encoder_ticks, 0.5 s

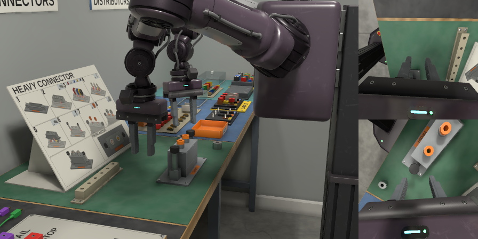R joints 115 35 -112 125 -68 18 46, 357 -87 123, -9 9 -99, 73 68 0, 48. L joints 126 55 -123 130 -75 13 -113, 371 217 132, 0 0 -100, 100 -8 0, 31. Torso joints 739. Base. Camera 11 1108 464, 28 -92 -26, -96 -29 0
3357,2451,779,3468,1278,2253,2574,48,3479,2670,653,3528,1189,2201,758,31,739,0,0,2048

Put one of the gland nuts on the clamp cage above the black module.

3410,2515,612,3437,1294,2203,1812,48,3479,2670,653,3529,1189,2201,759,31,739,0,0,2048
